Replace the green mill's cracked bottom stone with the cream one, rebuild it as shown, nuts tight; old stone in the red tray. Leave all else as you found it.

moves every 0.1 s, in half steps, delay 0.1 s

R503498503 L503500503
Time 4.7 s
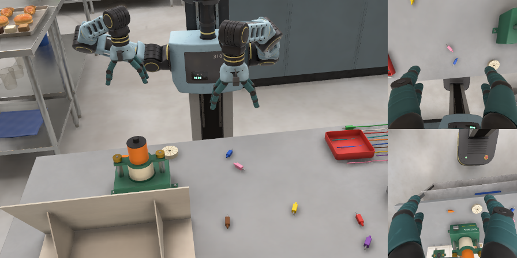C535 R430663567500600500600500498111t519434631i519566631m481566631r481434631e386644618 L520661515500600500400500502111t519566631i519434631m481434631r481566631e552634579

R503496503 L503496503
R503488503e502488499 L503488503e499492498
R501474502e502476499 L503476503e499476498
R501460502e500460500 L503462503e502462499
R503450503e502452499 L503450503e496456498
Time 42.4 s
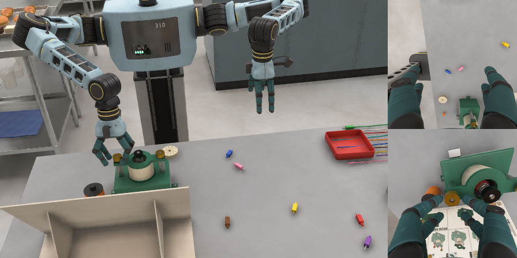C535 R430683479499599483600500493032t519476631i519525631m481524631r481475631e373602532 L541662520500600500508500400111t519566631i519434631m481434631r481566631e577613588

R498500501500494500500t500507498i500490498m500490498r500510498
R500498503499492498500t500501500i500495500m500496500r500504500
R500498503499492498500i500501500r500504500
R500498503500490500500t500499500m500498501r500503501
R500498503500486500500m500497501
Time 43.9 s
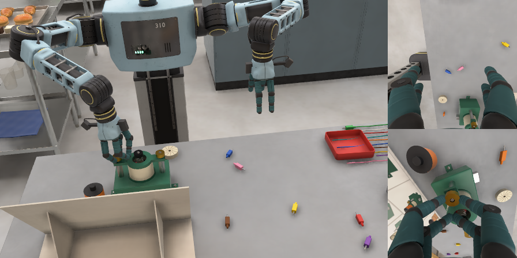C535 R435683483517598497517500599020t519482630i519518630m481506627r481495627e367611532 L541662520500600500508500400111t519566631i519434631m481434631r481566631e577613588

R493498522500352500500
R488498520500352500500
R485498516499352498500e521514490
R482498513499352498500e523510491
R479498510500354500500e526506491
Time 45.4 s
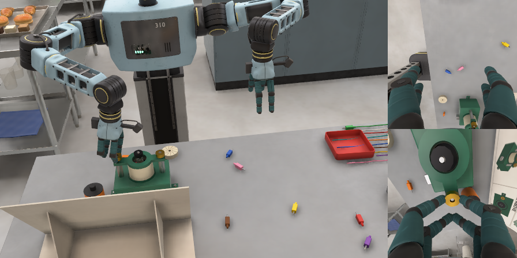C535 R426682484483599500501500400020t519482630i519518630m481506627r481495627e374616528 L541662520500600500508500400111t519566631i519434631m481434631r481566631e577613588

R501496492500422500500
hold
hold
hold
hold
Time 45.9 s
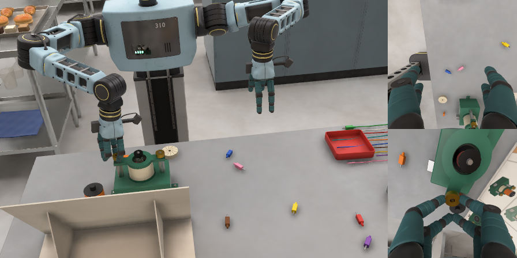C535 R427682482484599493544500410020t519482630i519518630m481506627r481495627e372616529 L541662520500600500508500400111t519566631i519434631m481434631r481566631e577613588

R498488501
R498478501t499515495i501476490
R500468503
R497462503500504500500
R486454502500528500500
R472446501500560500500
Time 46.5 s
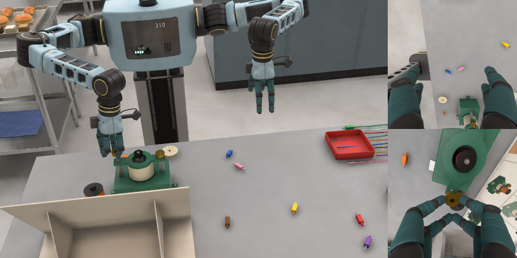C535 R427677482484599493543500410020t518482630i519519631m481506627r481495627e372614529 L541662520500600500508500400111t519566631i519434631m481434631r481566631e577613588

R457442499500596500500
R452444499500620500500
R449454499500634500500e492484506
R451462497500638500500e492484506
R452472496500638500500
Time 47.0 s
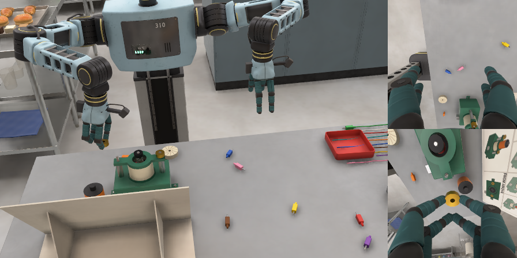C535 R418665481484599506466500406020t518482630i519519631m481506627r481495627e370609531 L541662520500600500508500400111t519566631i519434631m481434631r481566631e577613588

R458476494500638500500
R461486491501638502500
R463494487501638502500
R463506484500638500500
R463518479500638500500e473506512
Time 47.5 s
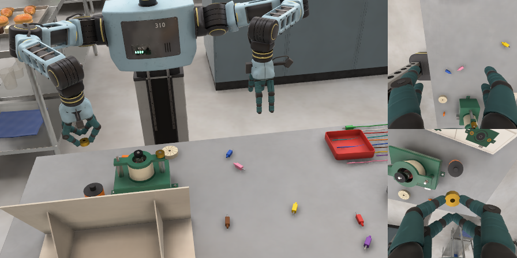C535 R410661480495598517404500473020t518482630i519519631m481506627r481495627e367609532 L541662520500600500508500400111t519566631i519434631m481434631r481566631e577613588

R462532474500638500500
R463548471500638500500
R461572470500636500500
R461596470500628500500
R464616473498608501500
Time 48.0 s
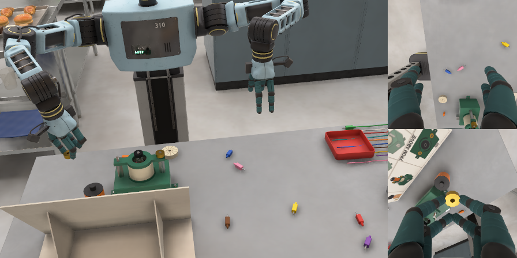C535 R402672473513598512435500576020t518482630i519519631m481506627r481495627e359614535 L541662520500600500508500400111t519566631i519434631m481434631r481566631e577613588

R471626478498586501500
R479632484498562501500e500548494
R485634489497544500500e508552491
R490628495497526500500e517550489
R494618500497514500500
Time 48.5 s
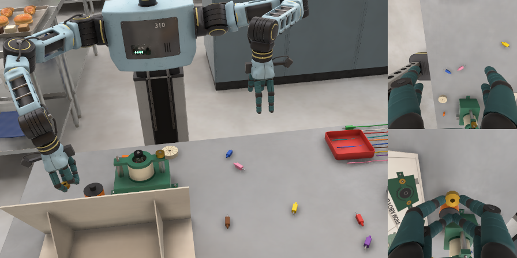C535 R397697468517598504483499599020t518482630i519519631m481506627r481495627e358623535 L541662520500600500508500400111t519566631i519434631m481434631r481566631e577613588

R497590503497506500500
R500562503i499475489
R501532502
hold
hold
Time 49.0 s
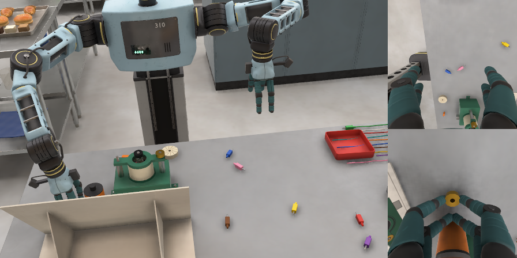C535 R396716468518598502490500599020t518482630i519519631m481506627r481495627e361631533 L541662520500600500508500400111t519566631i519434631m481434631r481566631e577613588

R500500503
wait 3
Rt500507497i499487495m500494497r500506497
Rt500499500i500499500m500501500r500501500
Rt500498500i500502500m500502500r500498500
Rt500497500i500504500m500504500r500496500
Rt500491500i500510500m500514502r500485502
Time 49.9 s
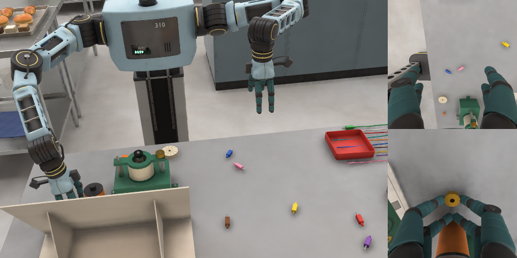C535 R396716468517598502489500599024t518480631i519520631m481508627r481493627e361631533 L541662520500600500508500400111t519566631i519434631m481434631r481566631e577613588

Rt500490500i500510500m500516503r500483503
R500498503t500495500i500507500m500514503r500485503
Ri500504500m500509502r500490502
Ri500499500
Rm500503500
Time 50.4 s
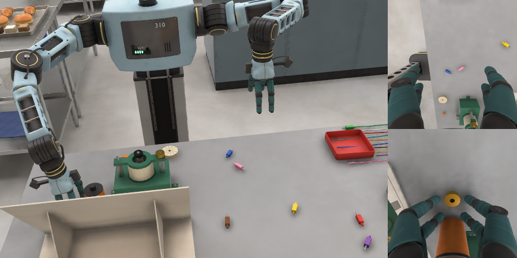C535 R396716468517598502489500599042t518471631i519530631m481525631r481475631e361631533 L541662520500600500508500400111t519566631i519434631m481434631r481566631e577613588

R500488503m500502500r500498500
R500474503
R501446502500504500500
R505412503500506500500
R518384506500516500500
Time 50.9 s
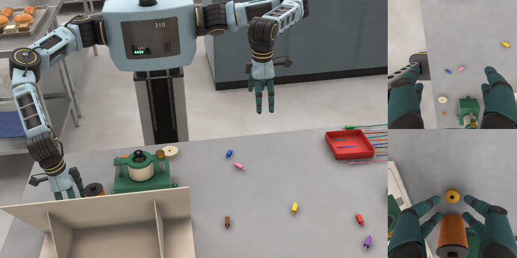C535 R396710468517598501491500600040t518472631i519528631m481527631r481472631e359627534 L541662520500600500508500400111t519566631i519434631m481434631r481566631e577613588

R535370510502526499500
R556372513503542500500
R577380516503558500500
R595394519502572499500
R609412523502584499500e540438492
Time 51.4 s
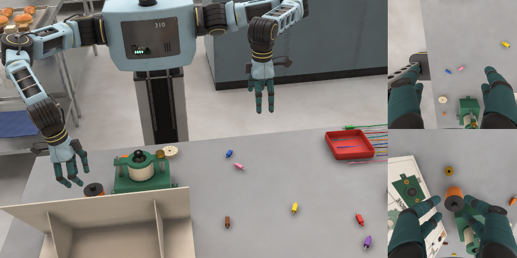C535 R405686469517598497514501599040t518472631i519528631m481527631r481472631e357617536 L541662520500600500508500400111t519566631i519434631m481434631r481566631e577613588

R616430525502592499500
R621446528502598499500
R625462530502602499500
R628476533500604500500
R628488536500606500500
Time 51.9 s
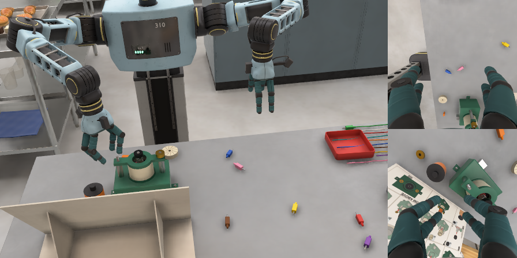C535 R430672474512599487573500568040t518472631i519528631m481527631r481472631e369604533 L541662520500600500508500400111t519566631i519434631m481434631r481566631e577613588

R626500537499608498500
R615514536500602497500e624484494
R602532534500588497500e617500498
R575544526499564498500e590514497
R540556516499536498500
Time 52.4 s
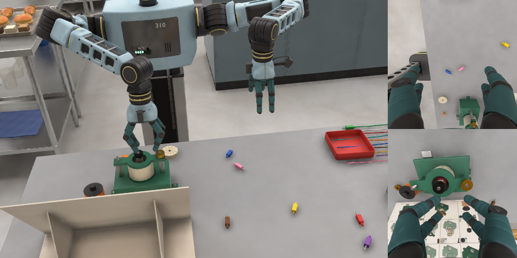C535 R456673481499599483600501498040t518472631i519528631m481527631r481472631e395598531 L542662520500600500508500400111t519566631i519434631m481434631r481566631e577613588

R512554508
R498544504
R497526503
hold
hold
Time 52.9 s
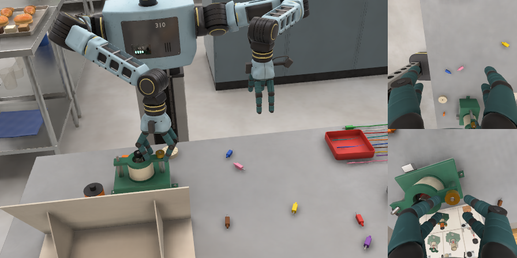C535 R462683482497599483598500482040t518472631i519528631m481527631r481472631e402603529 L541662520500600500508500400111t519566631i519434631m481434631r481566631e577612588

hold
hold
hold
Rt500511500i500489500m500489500r500511500
R498498501500496500500
R498498501500494500500t500511500i500488500m500489500r500512500
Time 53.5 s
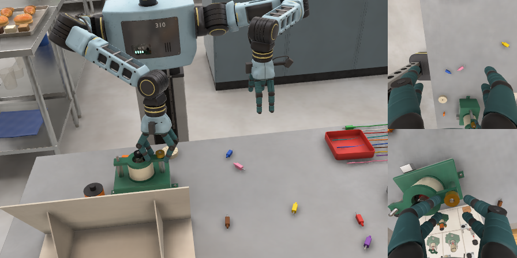C535 R462683482497599483598500482035t518474631i519526631m481525631r481474631e402603529 L541662520500600500508500400111t519566631i519434631m481434631r481566631e577613588

R498500501500494500500t500502499i500496499m500496499r500504499
R498500501499494498500t500509496i500485494m500487494r500513494
R498500501499494498500t500517492i500474487m500477488r500523488
R498498501500492500500t500520491i500470484m500475486r500525486
R500498503500490500500t500522491i500469484m500481490r500518490
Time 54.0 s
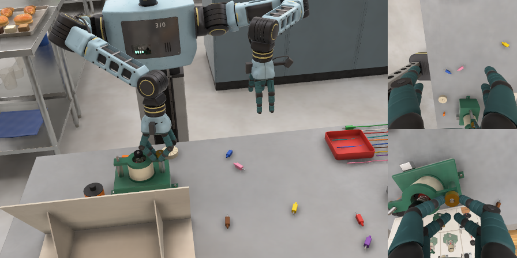C535 R462684482498598483599500487020t518482630i519518630m481506626r481494626e401603529 L542662520500600500508500400111t519566631i519434631m481434631r481566631e577613588

R500498503500486500500
R501498502500476500500i500469483
R505498503500450500500m500483490
R510498505500420500500
R514498507500390500500
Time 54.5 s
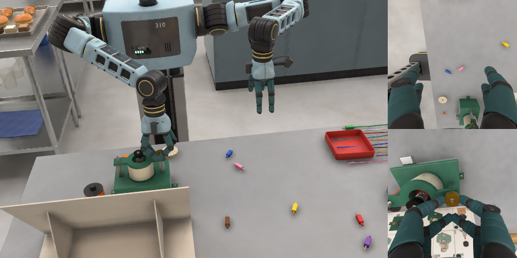C535 R463684482500599483600500503019t518482630i519518630m481505626r481494626e400604529 L542662520500600500508500400111t519566631i519434631m481434631r481566631e577613588

R515498511500370500500
R514498514500358500500
R511498517499354498500
R508498519499354498500
R504496520499354498500
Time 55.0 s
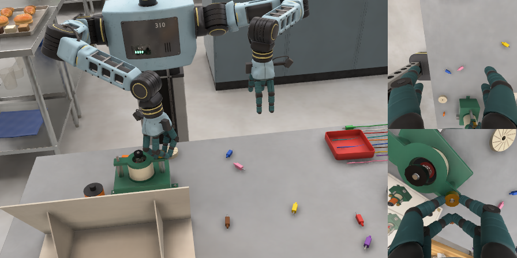C535 R466684484514599490556500583019t518482630i519518630m481505626r481494626e394610527 L541662520500600500508500400111t519566631i519434631m481434631r481566631e577613588

R500498521500354500500
R495498522500352500500
R491498521500352500500
R487498519500352500500
R483498517500352500500
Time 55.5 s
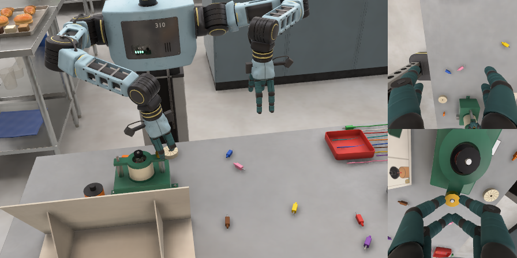C535 R466683489514599510442500582019t518482630i519518630m481505626r481494626e395619525 L542662520500600500508500400111t519566631i519434631m481434631r481566631e577613588

R482498513499352498500
R479498510500352500500
R478498505500354500500e532498504
R479498500500354500500e529500504
R480498496500352500500e525496505
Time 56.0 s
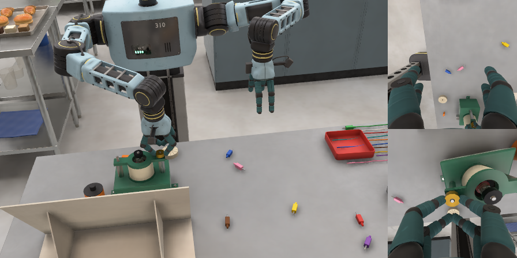C535 R462683491499598517400500496019t518482630i519518630m481505626r481494626e400621525 L541662520500600500508500400111t519566631i519434631m481434631r481566631e577613588

R482498491500352500500
R485498489498352501500
R488498486497352500500
R491498484499354498500
R494498484500366500500
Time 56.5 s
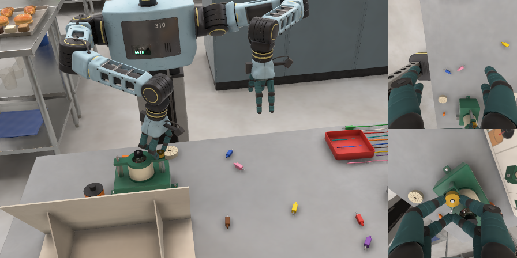C535 R459683488484599507459500409019t518483630i519518630m481505626r481494626e403620526 L541662520500600500508500400111t519566631i519434631m481434631r481566631e577613588

R498498486498384501500
R499498493498424501500
hold
R498498501500488500500
R498498501
